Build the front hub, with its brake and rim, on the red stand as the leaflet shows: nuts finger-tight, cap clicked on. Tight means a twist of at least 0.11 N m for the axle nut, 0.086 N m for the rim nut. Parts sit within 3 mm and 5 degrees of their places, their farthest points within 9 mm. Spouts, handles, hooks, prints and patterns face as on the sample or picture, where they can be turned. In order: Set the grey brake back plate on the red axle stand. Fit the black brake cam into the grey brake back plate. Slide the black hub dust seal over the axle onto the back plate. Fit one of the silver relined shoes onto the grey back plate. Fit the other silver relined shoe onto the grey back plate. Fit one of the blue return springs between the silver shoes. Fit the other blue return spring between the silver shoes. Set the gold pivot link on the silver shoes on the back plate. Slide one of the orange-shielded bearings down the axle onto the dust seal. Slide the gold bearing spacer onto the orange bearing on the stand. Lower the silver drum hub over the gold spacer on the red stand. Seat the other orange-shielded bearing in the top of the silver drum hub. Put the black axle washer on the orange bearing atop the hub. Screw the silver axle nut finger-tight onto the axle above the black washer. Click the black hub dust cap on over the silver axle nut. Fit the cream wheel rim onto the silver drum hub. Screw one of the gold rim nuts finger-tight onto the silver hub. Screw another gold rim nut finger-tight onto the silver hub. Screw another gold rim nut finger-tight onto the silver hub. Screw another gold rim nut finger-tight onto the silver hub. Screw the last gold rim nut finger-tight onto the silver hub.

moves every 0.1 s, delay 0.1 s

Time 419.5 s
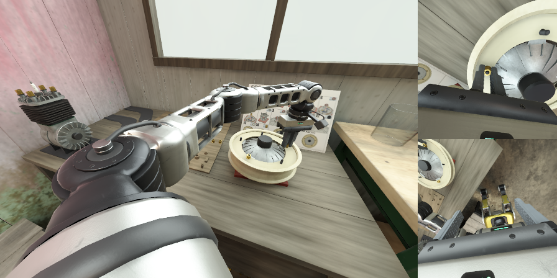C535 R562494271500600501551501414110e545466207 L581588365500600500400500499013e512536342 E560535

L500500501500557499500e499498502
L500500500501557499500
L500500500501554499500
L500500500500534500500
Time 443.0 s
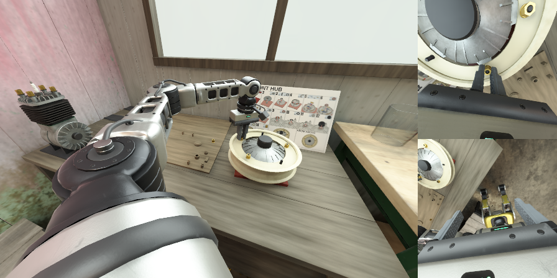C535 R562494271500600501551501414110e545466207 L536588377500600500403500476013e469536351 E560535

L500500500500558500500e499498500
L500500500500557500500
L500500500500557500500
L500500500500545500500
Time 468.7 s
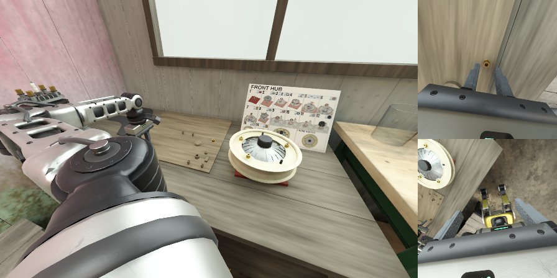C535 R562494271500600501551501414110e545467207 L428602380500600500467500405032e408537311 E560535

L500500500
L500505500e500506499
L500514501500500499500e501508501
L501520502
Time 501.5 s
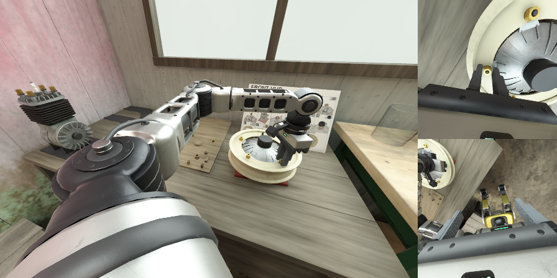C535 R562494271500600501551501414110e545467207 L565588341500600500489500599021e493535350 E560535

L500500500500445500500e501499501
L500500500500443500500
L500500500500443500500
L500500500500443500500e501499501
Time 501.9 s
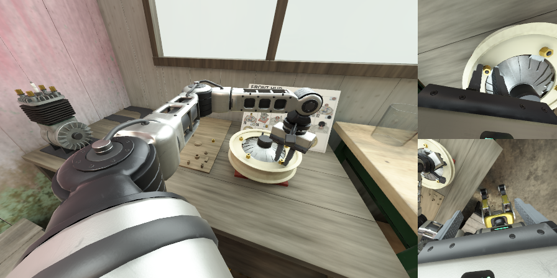C535 R562494271500600501551501414110e545467207 L565588341500600500433500574021e493535350 E560535

L500500500500443500500
L501500500500443500500
L500500500500443500500e501499501
L500500500500442500500
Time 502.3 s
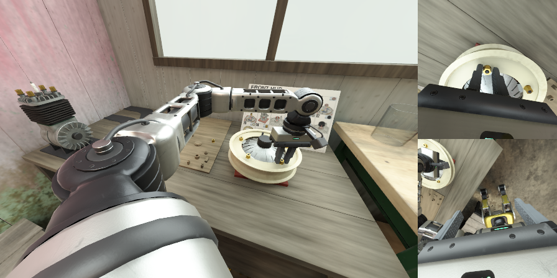C535 R562494271500600501551501414110e545467207 L565588341500600500401500490021e493536350 E560535

L500500500500442500500
L500500500500443500500e500499501
L500500500500443500500
L500500500500443500500
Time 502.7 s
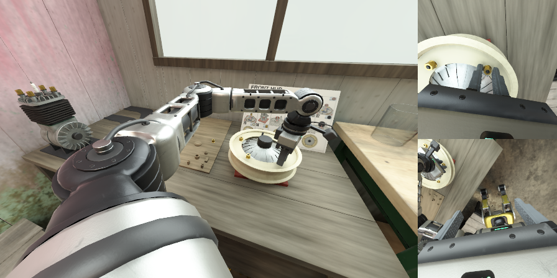C535 R562494271500600501551501414110e545466207 L565588341500600500441500419021e494535349 E560535

L500501500500443500500e500500501
L500500500500443500500
L500499500500443499500
L500500500500443499500e499499501
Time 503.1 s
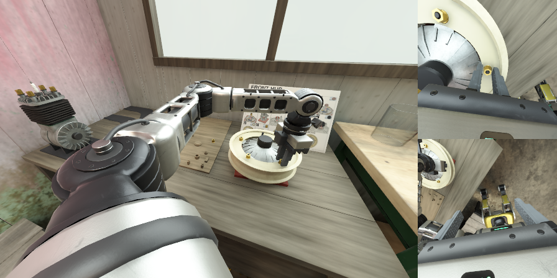C535 R562494271500600501551501414110e545467207 L565588341500600500510500401021e494535349 E560535

L500500500500443500500
L500500500500446500500
L500500500500466500500
L500500500500487500500
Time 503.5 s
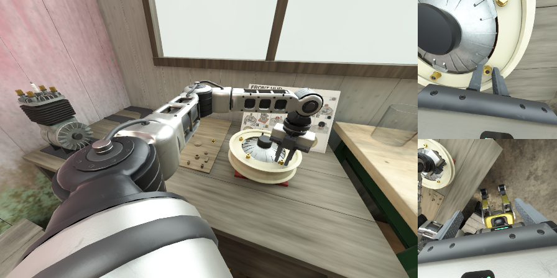C535 R562494271500600501551501414110e545466207 L565588341500600500586500448021e494536349 E560535

hold
L500500500500500500479
hold
hold
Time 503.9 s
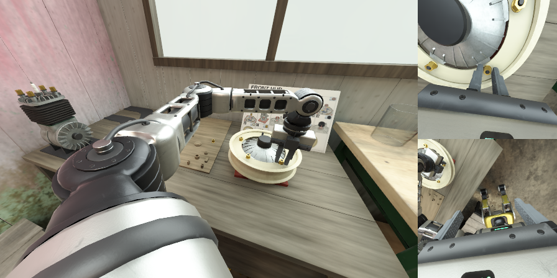C535 R562494271500600501551501414110e545466207 L565588341500600500591500459013e494536349 E560535

hold
L500500500500504500500
L500500500500522500500e499498501
L500500500500542500500
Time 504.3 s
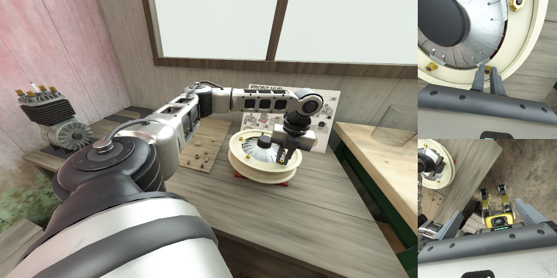C535 R562494271500600501551501414110e545466207 L565588341500600500588500453013e494536349 E560535

L500500500500552500500
L500500500500554500500e500500501
L500500500500555500500
L500500500500555501500
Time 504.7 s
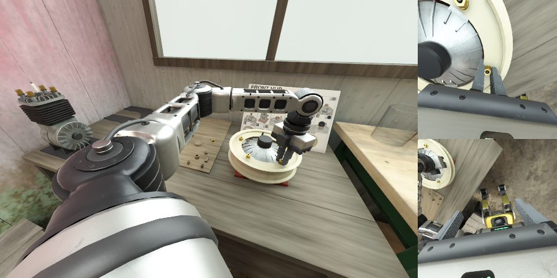C535 R562494271500600501551501414110e545466207 L565588341500600500533500406013e493535350 E560535

L500500500500554501500e500499501
L500500500500554500500
L499500500500554500500
L500501500500555500500e500499501
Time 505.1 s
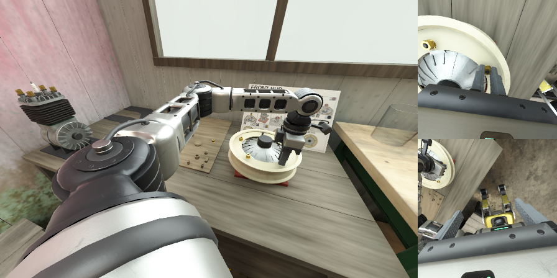C535 R562494271500600501551501414110e545467207 L565588341500600500456500410013e493535350 E560535

L500501500500555500500
L500500501500554500500
L500501501500554500500
L500501501501554500500e500499501
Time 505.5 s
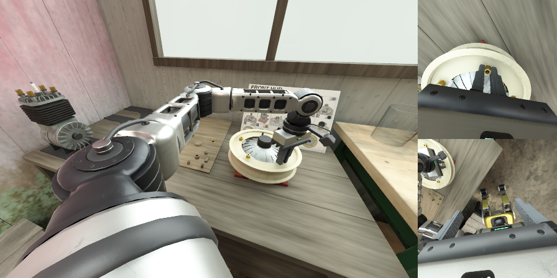C535 R562494271500600501551501414110e545467207 L565588341500600500408500460013e493536350 E560535

L500501501501554500500
L500500501500555500500
L500500501500555500500
L500501501501554500500e500499501
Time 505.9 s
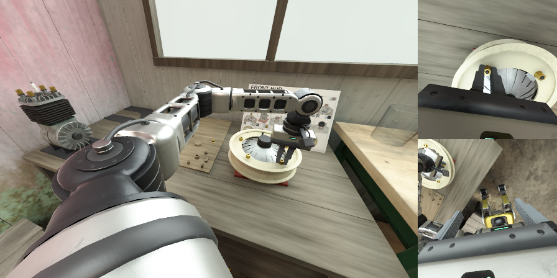C535 R562494271500600501551501414110e545466207 L565588341500600500412500547013e493536350 E560535

L500501500501554500500
L500500500501551500500
L500500500500533500500
hold
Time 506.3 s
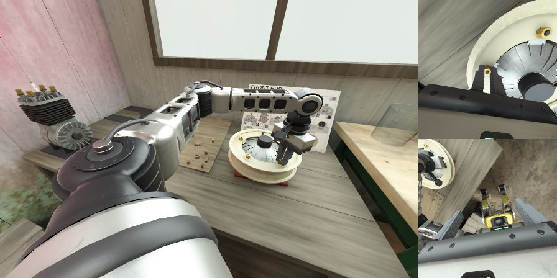C535 R562494271500600501551501414110e545467207 L565588340500600500466500594013e493536349 E560535

hold
hold
L501501501500513500500
L501501501500522500500e501498501
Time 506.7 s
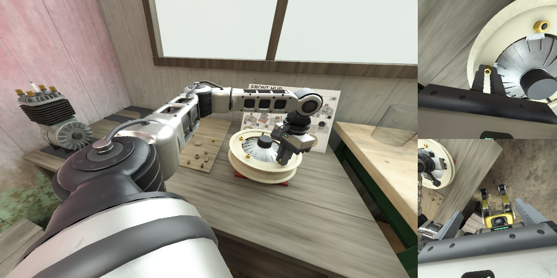C535 R562494271500600501551501414110e545467207 L565588341500600500471500596013e493536350 E560535

L500500500500517500500
L500500500501508500500
hold
hold
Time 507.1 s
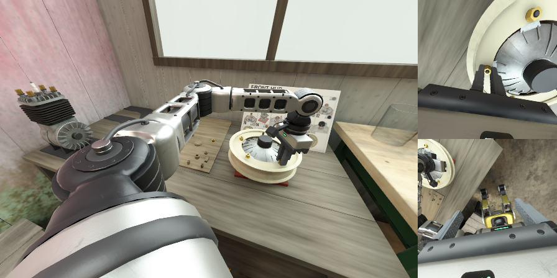C535 R562494271500600501551501414110e545467207 L565588340500600500490500599013e493535349 E560535

L501500501500501500510
L501500501500501500508
L501499500
L500493499
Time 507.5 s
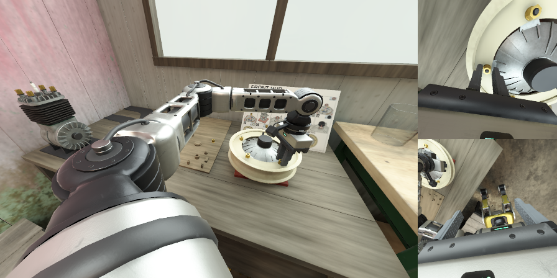C535 R562494271500600501551501414110e545467207 L565588341500600500491500600021e493535349 E560535

L499485501500499500511
L495479505500497500500
L490476511500493500500
L483474519501488500500
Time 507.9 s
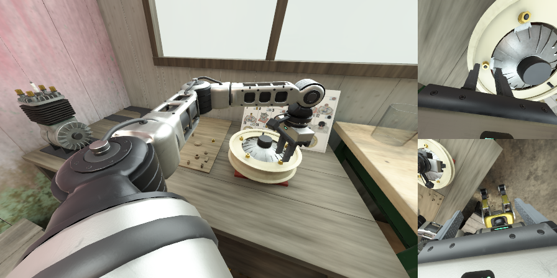C535 R562494271500600501551501414110e545467207 L564581342500600500488500599032e493533350 E560535

L478476525500483500500
L475480527500482500500
L474486528500482500500e476495503
Re499500500 L474492528500482500500e476495502
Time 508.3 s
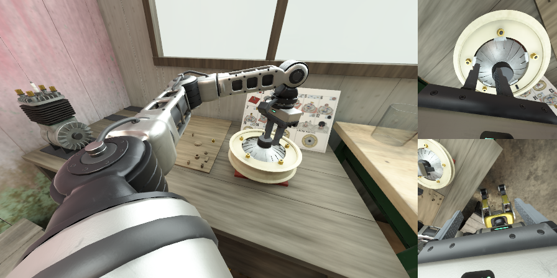C535 R562494271500600501551501414110e545467207 L554572352500600500465500594032e485531351 E560535

L474496528500481500500
L474500528500481501500
L475501528500482501500
L475504528501482500500
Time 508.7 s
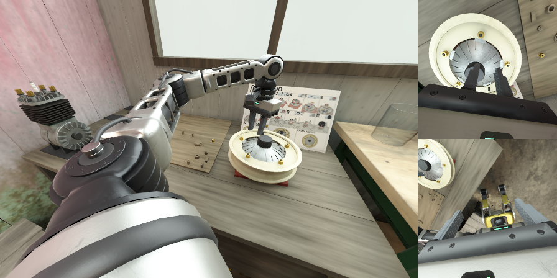C535 R562494271500600501551501414110e545467207 L543570364500600500440500580032e475530352 E560535

L474506528501482500500
L474508528500482500500
L475511528500481500500
L475514528500481500500
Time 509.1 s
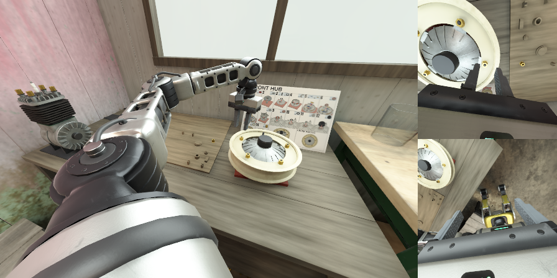C535 R562494271500600501551501414110e545467207 L532573376500600500421500562032e467531351 E560535

L474516528500482500500
L474520528500482500500
L475525528501482500500
L475531528501482501500
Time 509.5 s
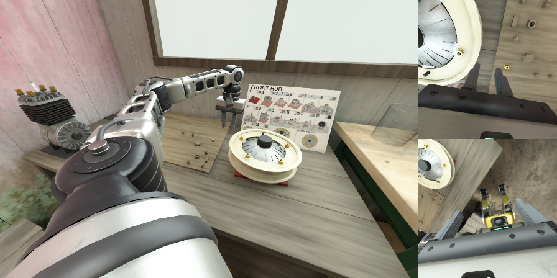C535 R562494271500600501551501414110e545467207 L521581388500600500407500538032e461534351 E560535

L475535527500483500500
L477537525500484500500
L479534523500485500500
L484527517501488500500e501502501
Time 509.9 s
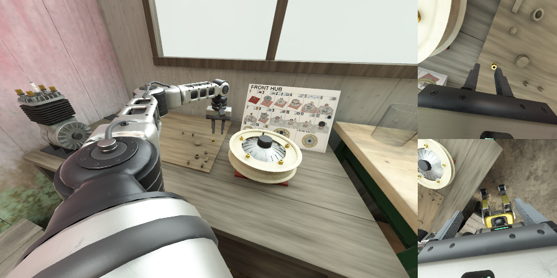C535 R562494271500600501551501414110e545467207 L511596399499600500401499514032e459537350 E560535

L489518512501492500500
L494508506501496500500
L498503502
L500500500500500500500
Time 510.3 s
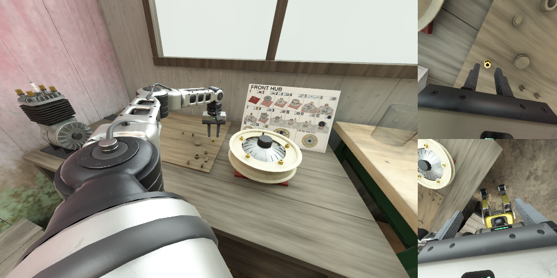C535 R562494271500600501551501414110e545466207 L507602404499600500400499503032e460538350 E560535

hold
L500501500
L500509499500499500500
L500516499499498499500
L500518499
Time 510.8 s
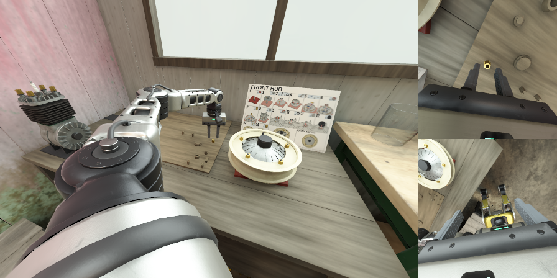C535 R562494271500600501551501414110e545467207 L507605404499600500400499502032e460538350 E560535

L500515500
L501509499
hold
L500500500
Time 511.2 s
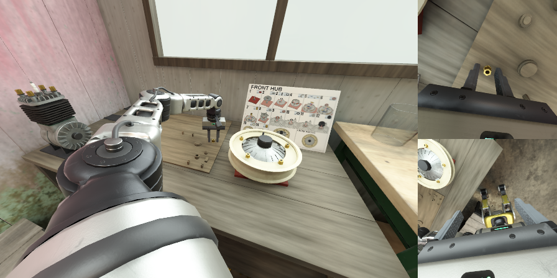C535 R562494271500600501551501414110e545467207 L507610403500600499400500501032e461540350 E560535

L500500500500500500468
hold
L500500500
hold
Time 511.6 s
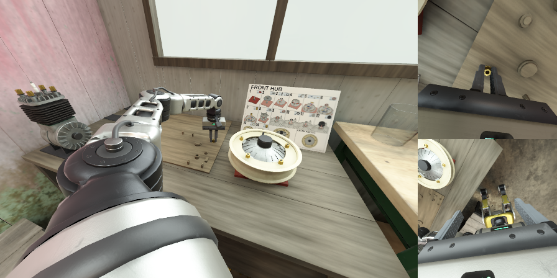C535 R562494271500600501551501414110e545467207 L507610403500600499400500501013e461540350 E560535

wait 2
L500499500
L500493500
L501485500500499500500
L506477498500496500500
L514473496500492500500
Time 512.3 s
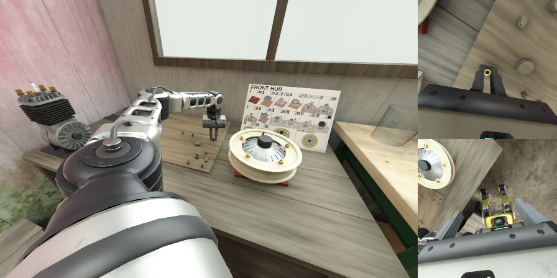C535 R562494271500600501551501414110e545467207 L508606403500600499400500500013e460539350 E560535

L523469493500487501500
L531467491500484501500
L534467490500482500500
L534469490500481500500
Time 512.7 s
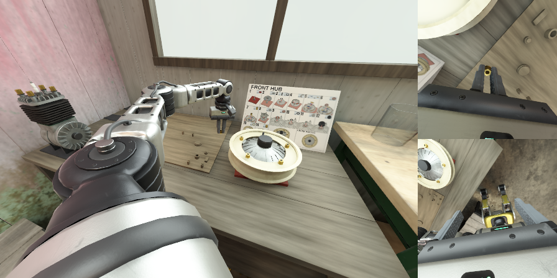C535 R562494271500600500551500414110e545467207 L518593400500600500402500481013e464537351 E560535

L533471490500481500500
L534473490500481500500e525489500
L534478490500481500500e526489499
L533484490500481500500e526491498
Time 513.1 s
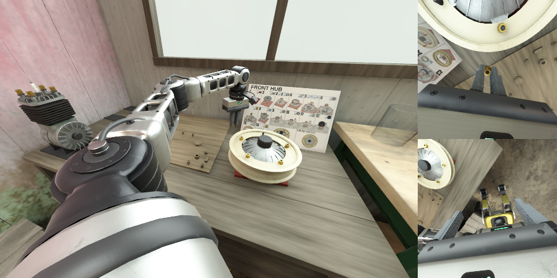C535 R562494271500600500551500414110e545467207 L532581396500600500411500454013e474533352 E560535

L533490490500481500500
L533493490501482500500
L534497490501482500500
L534499490500481500500
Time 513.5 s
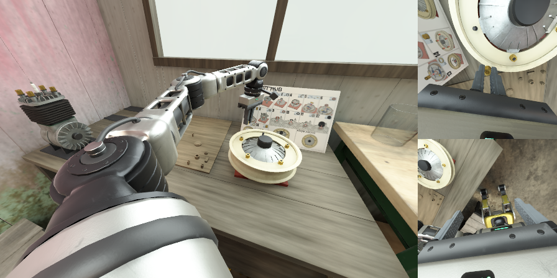C535 R562494271500600501551501414110e545466207 L547576392500600500427500432013e486530351 E560535

L533502490500481500500
L532503490500482500500
L525507492500486500500
L517509495500491500500
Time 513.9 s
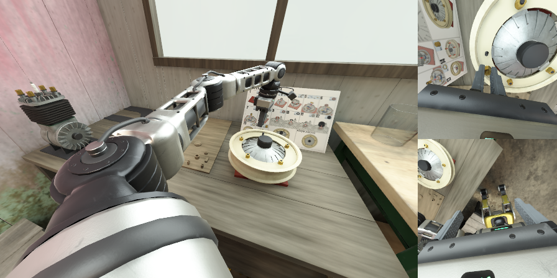C535 R562494271500600501551500414110e545466207 L560577387499600500448500415013e500530347 E560535

L507507498
L502502500
hold
L500499500500499500500
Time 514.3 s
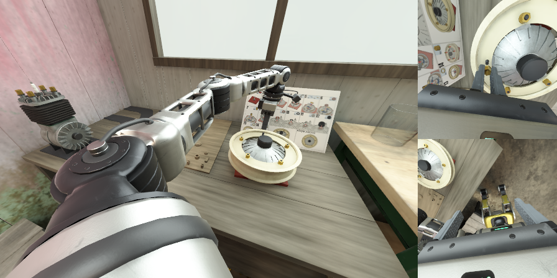C535 R562494271500600501551500414110e545466207 L563580387499600500453500412013e505531346 E560535

hold
L500500500
hold
L501501500500501499500
L502503500
L502507500500500499500
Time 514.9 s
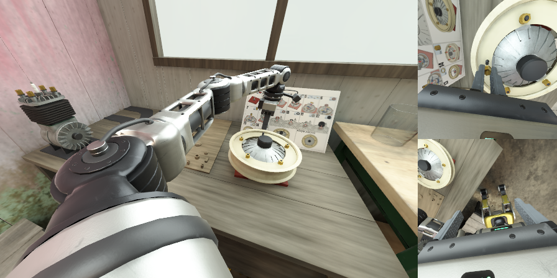C535 R562494271500600501551501414110e545466207 L563580386500600500453500412013e505531346 E560535

L501510499
L500512500
L500513500
L500513500
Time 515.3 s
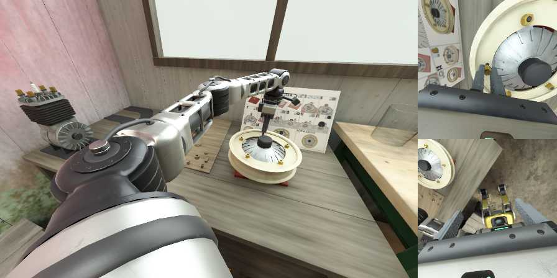C535 R562494271500600501551501414110e545466207 L564583386501600500453500412013e504533346 E560535

L500511500500503500500
L500507500500520500500
L500503500500539500500
Re500501500 L500502500501549500500e500498500
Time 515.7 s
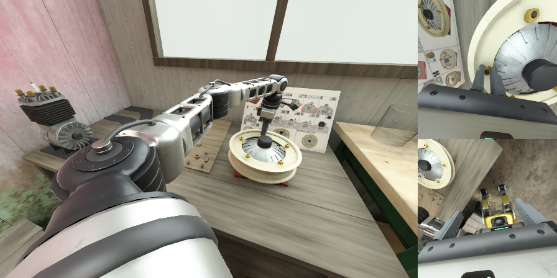C535 R562494271500600501551501414110e545466207 L564587386501600500444500417013e504535346 E560535

L500502500501551500500
L500502500501551500500
L500501500501551500500
L500501500500551500500
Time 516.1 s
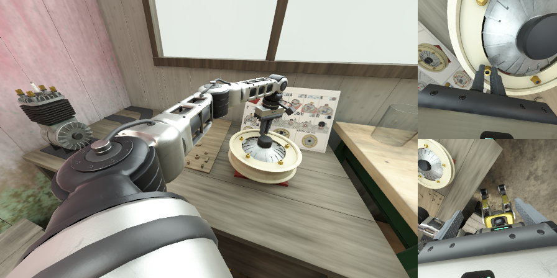C535 R562494271500600501551501414110e545466207 L564587386501600500403501475013e504535346 E560535

L500501500500550500500
Re500501500 L500501500501550500500e500498500
L500501500501547500500
L500501500500530500500
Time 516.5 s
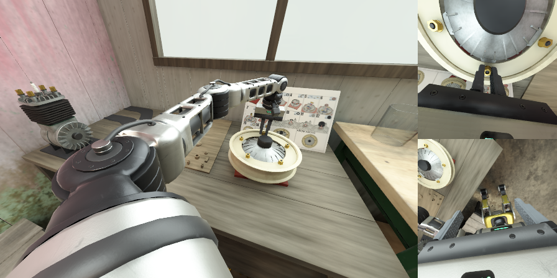C535 R562494271500600501551501414110e545466207 L564587386500600500412500547013e504534346 E560534

L500501500500511500500
hold
L500501500500500500500
L500501500500500500510
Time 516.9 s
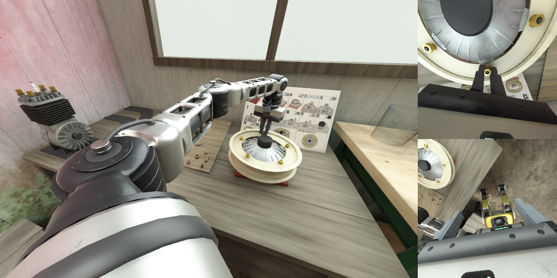C535 R562494271500600501551501414110e545467207 L564587386500600500427500568013e504534346 E560535

L500501500500500500508
hold
hold
L500499500500496500500
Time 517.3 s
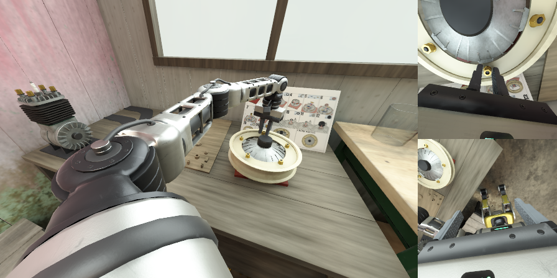C535 R562494271500600501551501414110e545467207 L564587386500600500427500569021e504534346 E560535

L500499500500477500500
L500500500500456500500
L500500500500445500500
L500500500500443500500e501498499
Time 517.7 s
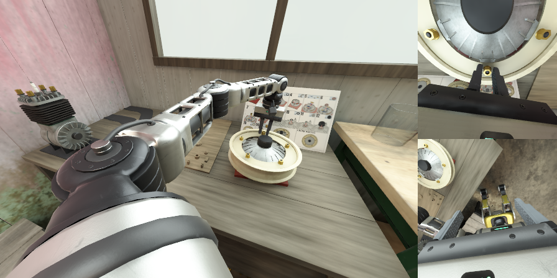C535 R562494271500600501551501414110e545467207 L564587386500600500409500542021e504535346 E560535

L500500500500443500500
L501500500500443500500
L500500500499442500500
Re500501500 L500500500500442500500e500498500
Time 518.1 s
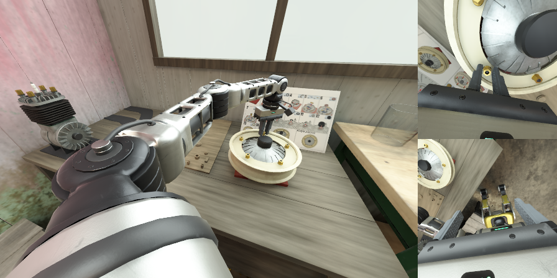C535 R562494271500600501551501414110e545466207 L564588386500600500404500470021e504535346 E560534

L500500500500443500500
L500499500500443500500
L500500500500443500500
L500500500500443500500
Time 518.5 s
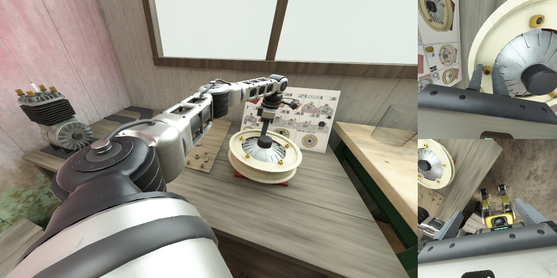C535 R562494271500600501551501414110e545466207 L564587386500600500468500405021e504535346 E560535

Re500501500 L500500500500443500500e499498500
L500500500499443500500
L500500500500443499500
L500500500500442500500
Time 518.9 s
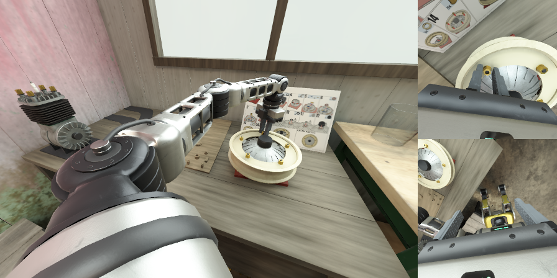C535 R562494271500600501551501414110e545467207 L564587386500600500549500413021e504534346 E560535

L500500500500442500500e501498499
L500500500499443500500
L500500500500443499500
L500500500500447500500
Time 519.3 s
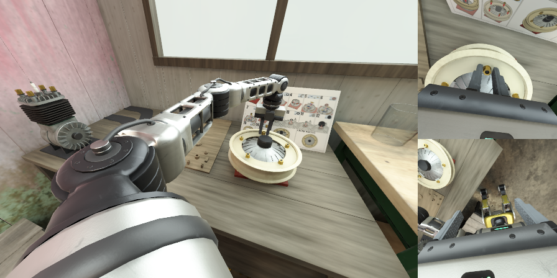C535 R562494271500600501551501414110e545467207 L564587386500600500598500478021e504534346 E560535

L500500500500466500500
L500500500500487500500
hold
L500500500500500500479
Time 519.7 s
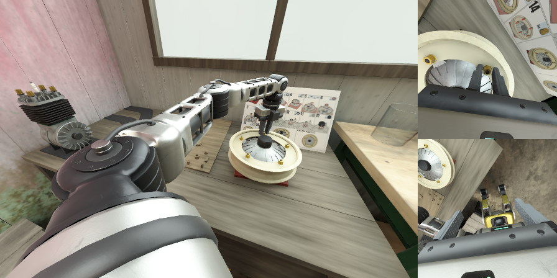C535 R562494271500600501551501414110e545467207 L564587386500600500596500529021e504535346 E560535

hold
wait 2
L500500500
L498500501
L496500501500504500500
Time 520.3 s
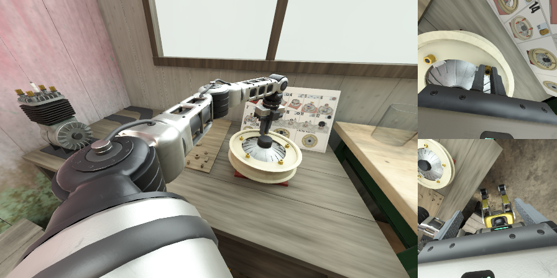C535 R562494271500600501551501414110e545467207 L564587386500600500596500529013e504535346 E560535

L495500501500521500500
L497500501500540500500e498498501
L499500500500550500500
L500500500500552500500
